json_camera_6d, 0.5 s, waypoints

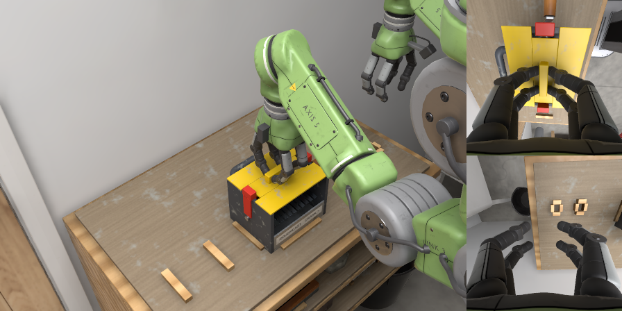R 336 -150 1097, 5 74 67, -77 46 -45, 42, tips 19 -29 146, 18 29 147, -18 28 146, -18 -29 146. L 86 27 956, 3 71 71, 64 53 -56, 8, tips 19 11 146, 18 -13 147, -18 -13 146, -18 11 146. Base. Camera 812, -5 -74 -67
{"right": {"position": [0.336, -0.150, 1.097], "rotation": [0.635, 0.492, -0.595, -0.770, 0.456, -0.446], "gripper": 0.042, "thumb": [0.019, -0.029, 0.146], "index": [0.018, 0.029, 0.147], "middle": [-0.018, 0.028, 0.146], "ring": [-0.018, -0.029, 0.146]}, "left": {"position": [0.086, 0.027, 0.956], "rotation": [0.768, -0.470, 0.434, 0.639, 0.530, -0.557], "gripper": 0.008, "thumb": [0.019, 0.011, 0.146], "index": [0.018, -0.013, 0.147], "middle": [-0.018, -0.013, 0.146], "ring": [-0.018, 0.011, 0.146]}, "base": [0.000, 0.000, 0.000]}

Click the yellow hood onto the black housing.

{"right": {"position": [0.337, -0.150, 1.097], "rotation": [0.636, 0.493, -0.595, -0.770, 0.455, -0.446], "gripper": 0.042, "thumb": [0.019, -0.029, 0.146], "index": [0.018, 0.029, 0.147], "middle": [-0.018, 0.028, 0.147], "ring": [-0.018, -0.028, 0.147]}, "left": {"position": [0.087, 0.024, 0.954], "rotation": [0.768, -0.470, 0.435, 0.640, 0.531, -0.556], "gripper": 0.022, "thumb": [0.019, 0.020, 0.146], "index": [0.018, -0.021, 0.146], "middle": [-0.018, -0.022, 0.146], "ring": [-0.018, 0.020, 0.146]}, "base": [0.000, 0.000, 0.000]}
